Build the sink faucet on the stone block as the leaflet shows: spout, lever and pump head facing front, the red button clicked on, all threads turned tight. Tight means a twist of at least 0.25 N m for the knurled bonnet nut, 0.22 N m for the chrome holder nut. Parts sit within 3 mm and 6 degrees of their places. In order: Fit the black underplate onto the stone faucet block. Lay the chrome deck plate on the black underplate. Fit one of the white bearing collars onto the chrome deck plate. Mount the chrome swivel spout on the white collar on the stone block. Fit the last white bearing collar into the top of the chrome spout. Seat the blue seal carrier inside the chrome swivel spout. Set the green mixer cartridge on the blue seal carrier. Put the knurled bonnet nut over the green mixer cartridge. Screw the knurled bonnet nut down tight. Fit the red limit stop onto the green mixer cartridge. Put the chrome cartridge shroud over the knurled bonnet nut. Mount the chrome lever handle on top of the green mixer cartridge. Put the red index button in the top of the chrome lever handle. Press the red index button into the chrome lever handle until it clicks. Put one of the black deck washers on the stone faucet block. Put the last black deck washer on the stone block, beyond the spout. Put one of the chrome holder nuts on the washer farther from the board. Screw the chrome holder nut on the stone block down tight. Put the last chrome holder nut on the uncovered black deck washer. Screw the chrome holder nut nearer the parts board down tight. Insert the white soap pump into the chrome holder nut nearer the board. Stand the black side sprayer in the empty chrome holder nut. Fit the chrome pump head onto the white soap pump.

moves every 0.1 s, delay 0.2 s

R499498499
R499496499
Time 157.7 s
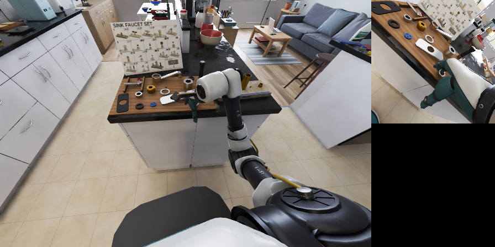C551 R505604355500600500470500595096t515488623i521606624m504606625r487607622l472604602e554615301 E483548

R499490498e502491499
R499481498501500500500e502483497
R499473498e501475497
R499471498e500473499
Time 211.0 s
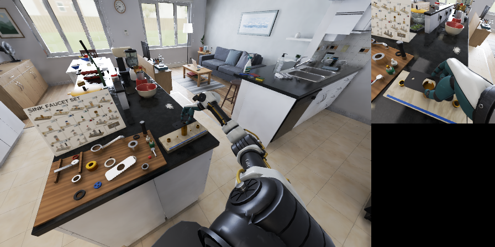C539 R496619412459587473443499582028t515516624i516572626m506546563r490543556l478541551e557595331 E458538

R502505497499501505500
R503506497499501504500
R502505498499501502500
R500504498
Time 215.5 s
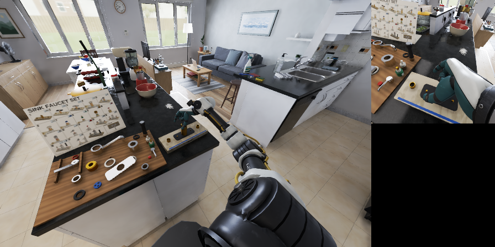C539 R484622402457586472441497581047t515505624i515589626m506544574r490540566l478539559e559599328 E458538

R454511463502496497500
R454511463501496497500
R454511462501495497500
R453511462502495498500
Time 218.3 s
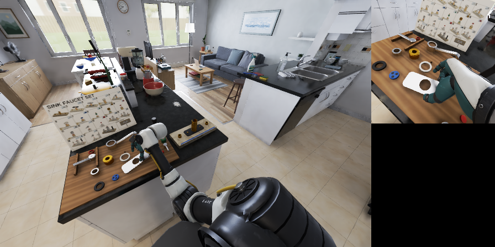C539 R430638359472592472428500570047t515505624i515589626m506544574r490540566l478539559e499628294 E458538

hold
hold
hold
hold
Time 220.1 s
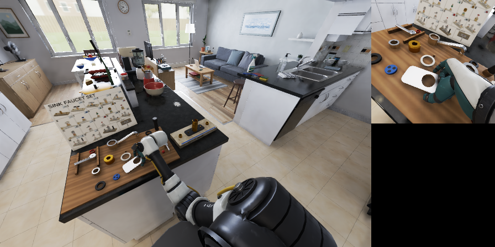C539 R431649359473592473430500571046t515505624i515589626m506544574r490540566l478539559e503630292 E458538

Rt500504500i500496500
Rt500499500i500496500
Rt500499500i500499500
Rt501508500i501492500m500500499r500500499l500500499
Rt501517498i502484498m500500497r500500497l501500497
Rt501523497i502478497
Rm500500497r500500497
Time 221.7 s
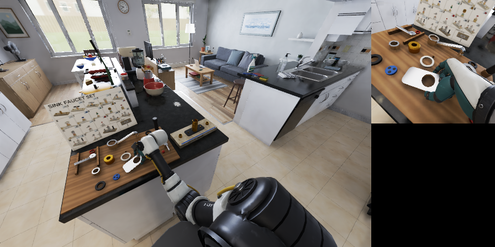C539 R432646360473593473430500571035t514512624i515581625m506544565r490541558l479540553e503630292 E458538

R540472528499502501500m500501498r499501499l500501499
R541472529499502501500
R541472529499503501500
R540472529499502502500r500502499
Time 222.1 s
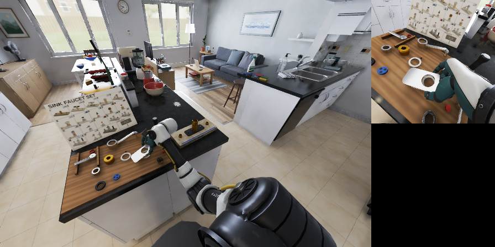C539 R445635369471592473432500573035t514512624i515581625m506544563r490541556l478541552e513628303 E458538

R540473529499502502500
R542474529499503501500
R542478530499503501500
R544483531499503501500
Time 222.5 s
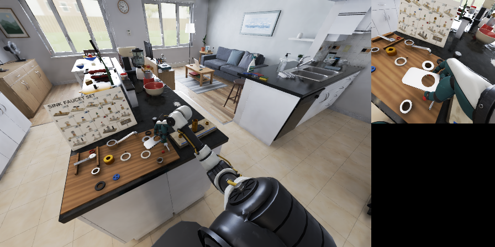C539 R463624383468591473435500576036t514512624i515581625m506545562r490543556l478541551e539616320 E458538

R545490532499503502500
R546495532499503502500
R546498533499503501500
R546498533499503501500
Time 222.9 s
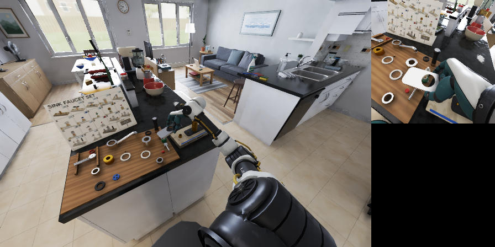C539 R479620394466590472437500578036t514512624i515581625m506545562r490543556l478541551e552606326 E458538

R545497532500503501500
R546498532500503501500t503523497
R545498531500503501500
R541498529499503501500
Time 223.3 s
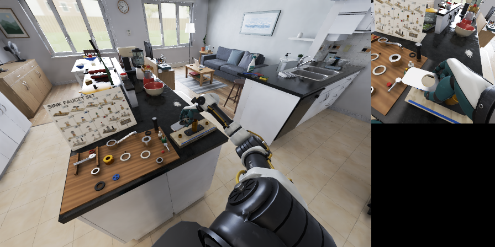C539 R497620408463589473440500580036t514512624i515581625m506545562r490543556l478541551e561595329 E458538

R533498523
R523498516500501501500
R512498507
hold
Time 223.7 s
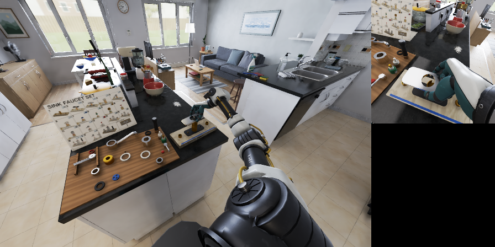C539 R513620420460588473443500582036t515512624i515581625m506545562r490543556l478541551e558588335 E458538

hold
hold
hold
hold
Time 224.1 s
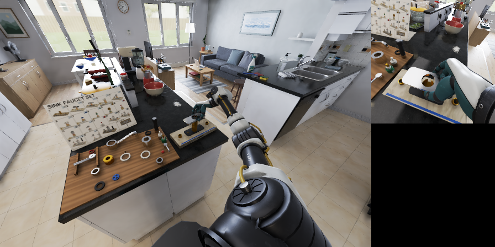C539 R515620421460588473443499582036t515512624i515581625m506545562r490543556l478541551e557588335 E458538

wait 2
R501501497499500502500
R502505497499500504500
R503507497499500505500
R502506497
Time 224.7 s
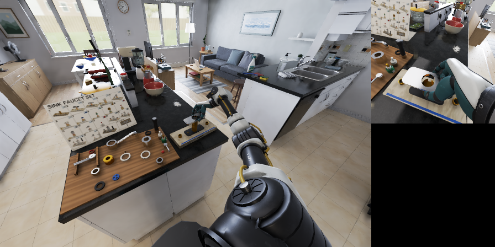C539 R515620421459587472443499582036t515512624i515581625m506545562r490543556l478541551e557588335 E458538

R501505497
R499503497
R499501498
hold
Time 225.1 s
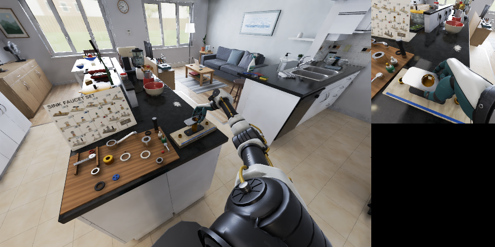C539 R515624421456585472443498582036t515512624i515581625m506545562r490543556l478541551e557588335 E458538

hold
hold
R500503497
R500510498
R500518498
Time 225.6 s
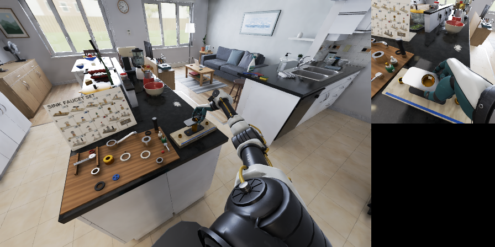C539 R515624421456585472443498582036t515512624i515581625m506545562r490543556l478541551e557589335 E458538

R500521498
R499524497
R500525497
R499520497
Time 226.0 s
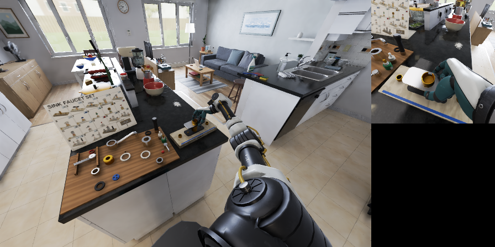C539 R515631421456585472443498582036t515512624i515581625m506545562r490543556l478541551e555590335 E458538

R500515497
R500509498
R499506498
R499505497
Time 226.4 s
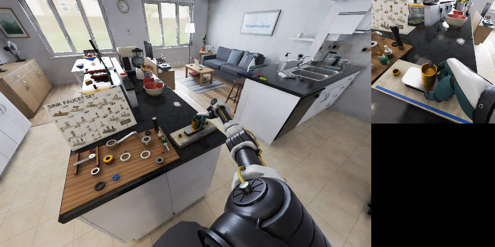C539 R515641421456585472443498582036t515512624i515581625m506545562r490543556l478541551e551592335 E458538

R500505497t501523496
hold
hold
hold
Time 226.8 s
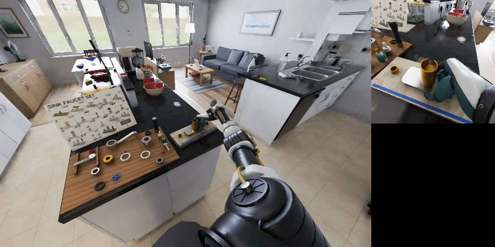C539 R515644421456585472443498582036t516512624i515581625m506545562r490543556l478541551e549592336 E458538

Rt499517498i501483498
Rt500506500i501494500
R499499497t500499500i500501500
R499497497t500497500i500503500
R499488497t500495500i500505500
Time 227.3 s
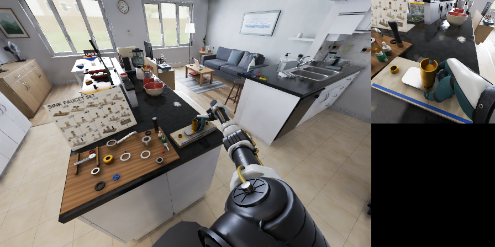C539 R516644421456585472443498582036t516512624i515582626m506545562r490543556l478541551e548592336 E458538

R500478497t499493500i500507500m500499505r500498504l500500503
R500467497t499495500i500504500m500499506l500499503
R500462497t499498500m500500506r500498507l501498506
R500460497m500500506r500500504
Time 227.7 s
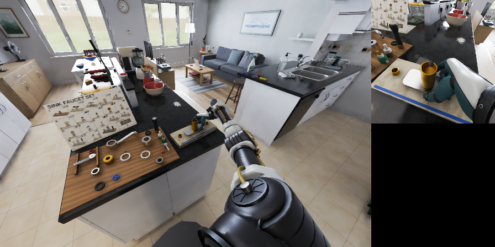C539 R515640421456585472443498582044t516507624i515587626m506545563r490543556l478541552e551592335 E458538

R500462497m500500505r500500504l500500503
R500468498m500499504r500500502l500500502
R499476498r500500502l500500502
R499486498m500500501r500500502
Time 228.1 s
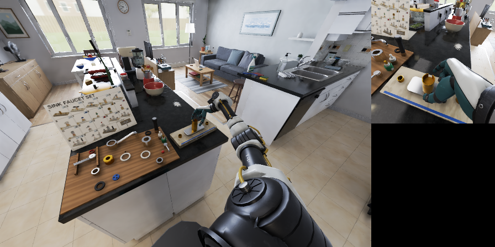C539 R515626421456585472443498582046t515505624i515589626m506544572r490541563l479539557e557589335 E458538

hold
R500497498m500500501r500499501
hold
hold
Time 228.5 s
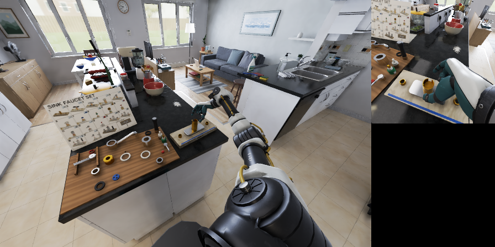C539 R515620421456585472443498582046t515505624i515589626m506543574r490541566l478539559e558587335 E458538

Ri500501500
Rt500496500i501505500m499501511r500500503l501499501
Rt500490500i504509500m498511532r499502527l502497513
Rt500486499i505511500m498540547r496527551l499509538
Rt500487499i505511499m498559538r496552551l493541547
Ri503508499m499551518r498563528l492565529
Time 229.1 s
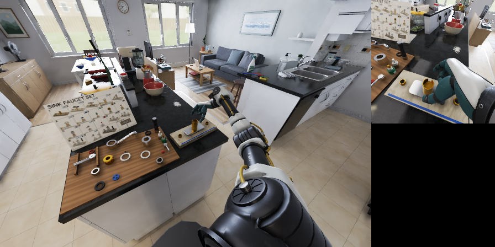C539 R515620421456585472443498582058t515498625i517596626m505547597r490539582l480536567e558587335 E458538

Rm500524502l494554506
Rm500510499l499528494
Rr501507498l500510495
Rl500504498
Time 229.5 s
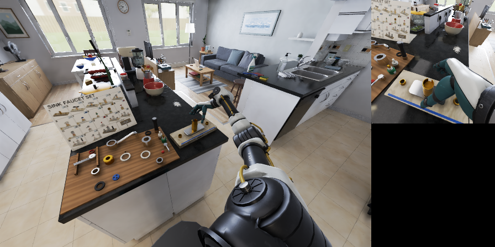C539 R515620421456585472443498582096t515488623i521604625m504602625r487603623l472599605e558587335 E458538

hold
Rt500504501i500498501m500497500r500498500l500498501
R496500492503496498500t500516501i500488500m500488500r500488500l501492504
R490503483506490495500m500488500r500488500
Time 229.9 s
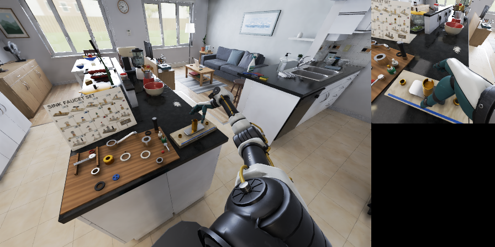C539 R515620421456585472443498582096t515489623i521604625m504606625r488607621l472604603e558587335 E458538

R484506473509483491500t500508500i500489499m500488500r500488500l500494503
R480508466512478489500t500503500i500496500m500495500r500495500l500494503
R477509462514475488500m500495500r500495500l500496502
R476510460516474488500l500497501
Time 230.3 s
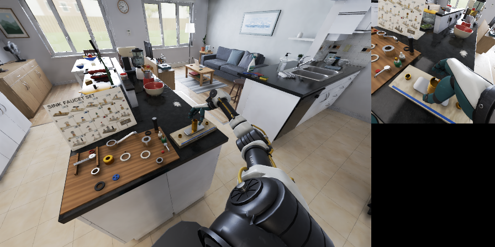C539 R510623412471592475427496568073t515502624i521590625m504592625r488592622l472595607e562590331 E458538

R477510461516475489500
R478510461516476490500
R482509467513480492500
R486506474510484495500
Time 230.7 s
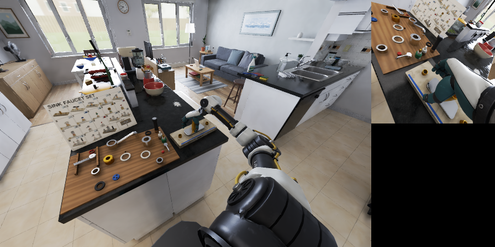C539 R503628399491599488409497541070t515504624i521590625m504589625r488590621l473589609e567592328 E458538

R491503485506490497500
hold
hold
hold
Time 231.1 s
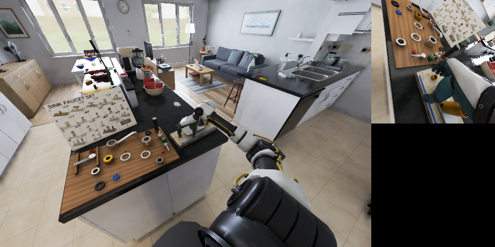C539 R498631391500600501403500522070t515504624i521590625m504589625r488590621l473589609e570595324 E458538

hold
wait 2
R499499499
hold
hold
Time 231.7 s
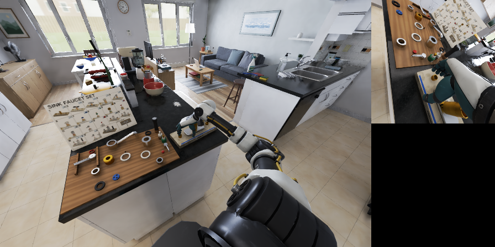C539 R498631391500600500403500522070t515504624i521590625m504589625r488590621l473589609e569595324 E458538

hold
B501502501
B503511507
B506524516
B510538525
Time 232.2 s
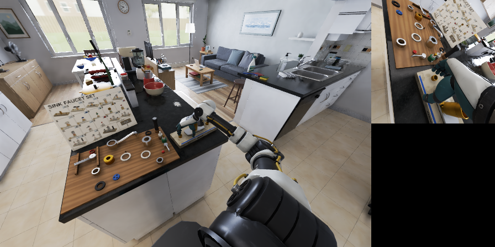C539 R498631391500600500403500522070t515504624i521590625m504589625r488590621l473589609e569595324 E458538

B513549531
B514555535
B513553535
B512548531
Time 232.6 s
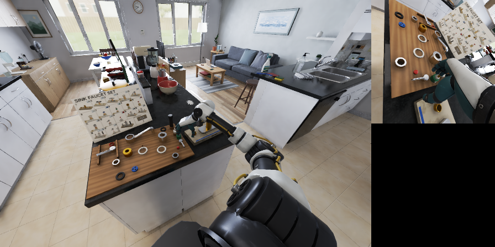C539 R497630390500600500403500522070t515504624i521590625m504589625r488590621l473589609e572596324 E458538

B510538525
B506524516
hold
hold
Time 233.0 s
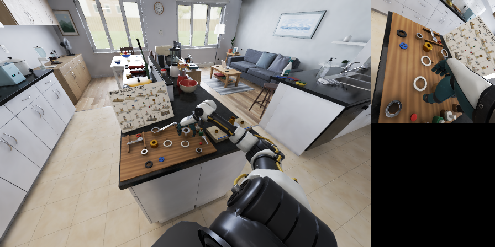C538 R500630392500600500403500522070t515504624i521590625m504589625r488590621l473589609e574595325 E458538

hold
hold
hold
hold
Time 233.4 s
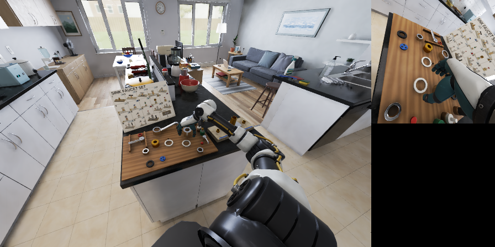C539 R499631391500600500403500523070t515504624i521590625m504589625r488590621l473589609e568595324 E458538

hold
hold
hold
hold
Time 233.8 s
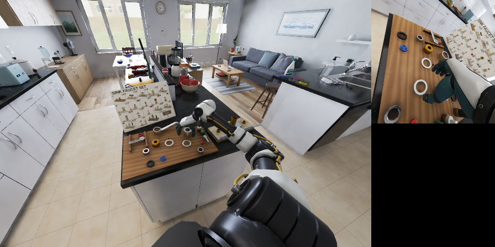C539 R498631391500600500403500522070t515504624i521590625m504589625r488590621l473589609e570595325 E458538

hold
R499506499
R499514499
R499518499
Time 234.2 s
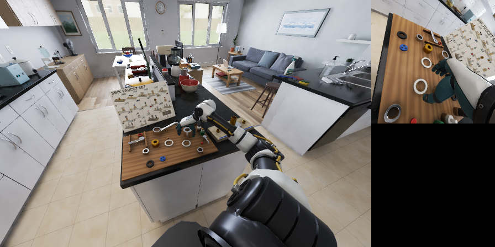C539 R498631391500600500403500522070t515504624i521590625m504589625r488590621l473589609e569595324 E458538

R499515500
R499508499
hold
hold
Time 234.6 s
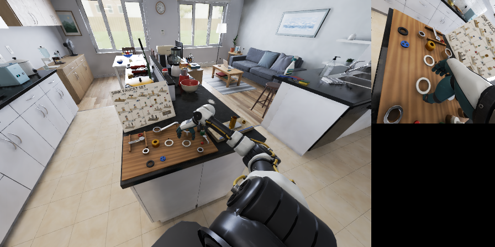C539 R498638391500600500403500522070t515504624i521590625m504589625r488590621l473589609e567599323 E458538

hold
R500509499
R500520500
R500524499
R500519499
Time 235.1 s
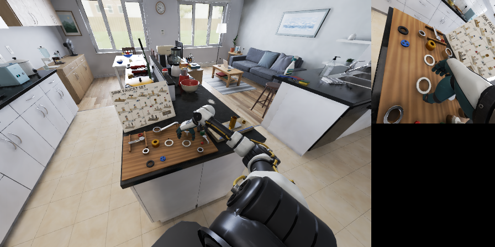C539 R498639391500600500403500522070t515504624i521590625m504589625r488590621l473589609e567600322 E458538

R500515499
R499511499
R499506499
hold
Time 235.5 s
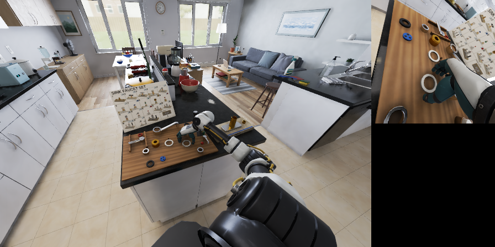C539 R498648391500600500403500522070t515504624i521590625m504589625r488590621l473589609e564605320 E458538

Rm500501501
Rt500501500
hold
Rt500505500i500495500m500495500r500495500l500497500
Rl500497500
Rt500506500i500495500r500495500l499498500
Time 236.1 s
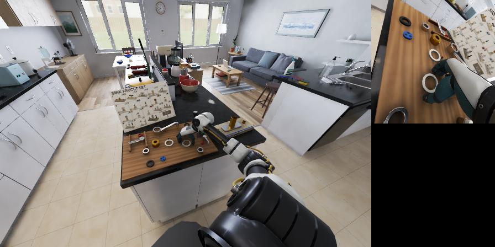C539 R498649392499600501403499523070t515504624i521589625m504588625r488590621l473589609e563606320 E458538

Ri500495500m500495500r500495500l499502499
Rt500506500i500495500m500495500r500495500l499503498
Rt500506500m500495500r500495500l499507498
Rt500506500i500495500m500495500r500495500l499508498
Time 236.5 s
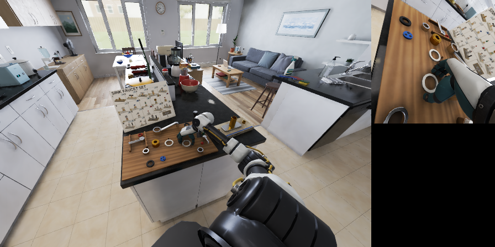C539 R498649392500600501403499522063t515506624i521585625m504584625r488584621l473582611e563606320 E458538

Rt500506500i500495500m500495500r500495500
Rt500501500m500496500r500495500
Ri500499500m500496500r500495500
Rt500503500m500501500r500499500
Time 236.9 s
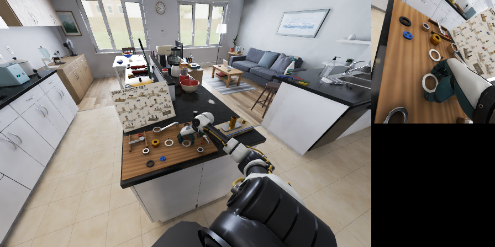C539 R498649392499600500403499523055t515510624i521583625m504577625r488576622l472589609e563606320 E458538

Rt500508500i500497500m501500500
hold
Rm500499500
Rm500497500
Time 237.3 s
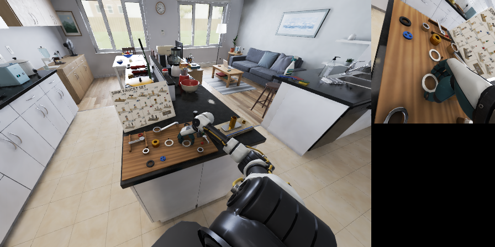C539 R498649392500600500403499523054t515511624i521582625m504577625r488574622l472590609e563606320 E458538

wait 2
R500489499
R500476499
R499464499i500497500m500496499r500498500
R499460498t500505500m500495499
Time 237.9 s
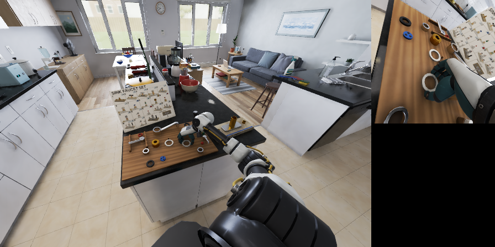C539 R499649391500600500403500523051t515513624i521580625m504578626r488575622l472590609e564605320 E458538

R500458499500501500500
R501458501500502500500t500506500
R504459507500506500500
R509460514500511500500
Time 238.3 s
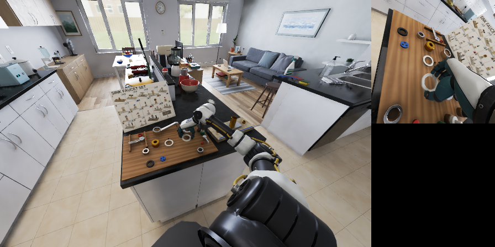C539 R499632391500600500403500523050t515512625i521579625m504577625r488573622l472590609e570594325 E458538

R517466525500519500500
R524475534500527500500
R527486540500531500500
R529493543500533500500
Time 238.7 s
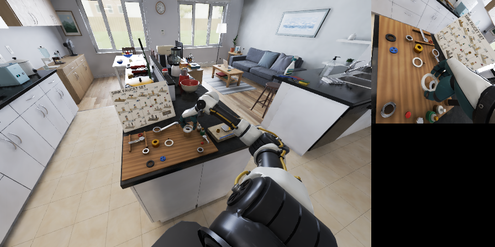C539 R504617399500600500409500542050t515512625i521579625m504577625r488573622l472590609e572586328 E458538

R529498543500534500500
R529499543500535499500
R530500542500535499500
R531499540501535499500
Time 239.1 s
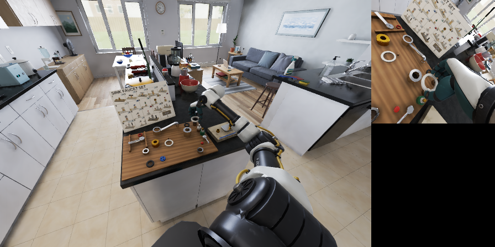C539 R514615415499600500433500575050t515512625i521579625m504577625r488573622l472590609e567589329 E458538

R534499533501534499500
R537500525500534498500
R544501511500534498500
R549501498501534499500
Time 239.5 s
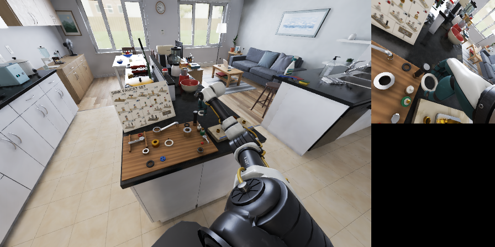C539 R527615431499600499476500597050t515512625i521579625m504577625r488573622l472590609e554593334 E458538

R555501492501534499500
R554502491501534499500
R553503491500534499500
R552503491500534499500
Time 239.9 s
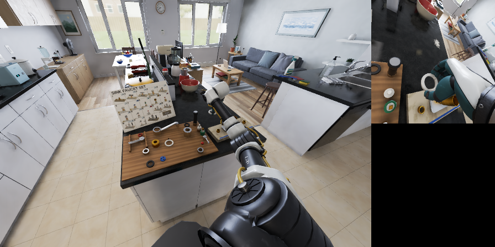C539 R547616433499600500524500597050t515512625i521579625m504577625r488573622l472590609e557592333 E458538

R552503491500534500500
R549503491500532500500
R541502492500527499500
R529501494499519499500
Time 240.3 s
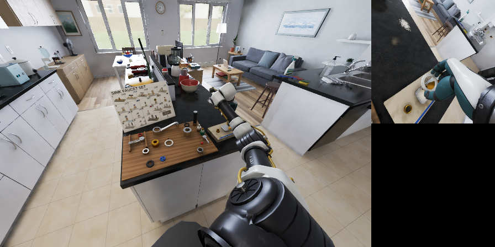C539 R568618431499600500566500575050t515512625i521579625m504577625r488573622l472590609e561590333 E458538

R515500496500510499500
R504499497500504500500
hold
hold
